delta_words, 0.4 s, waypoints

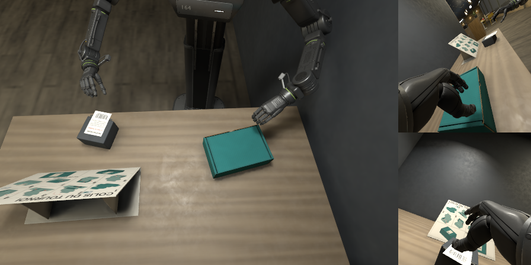R -384 671 492, 43 56 -71, -8 -76 -65, 53, tips 13 10 105, 18 87 105, 3 65 105, -11 67 102, -23 67 92. L 269 671 397, -26 96 -6, 79 25 56, 35, tips 13 -15 104, 18 -63 105, 3 -63 105, -11 -64 103, -23 -65 92. Base. Camera 829, 4 90 43, 100 -4 0

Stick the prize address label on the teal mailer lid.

R left 35 down 55 near 20 tipnear 3 cw 2 tipright 1 close 6t500503500i500499500m500498500r500502500l500505500 L right 0 tipaway 0t500500500i500500500m500500500r500499500l500500500 B500500500
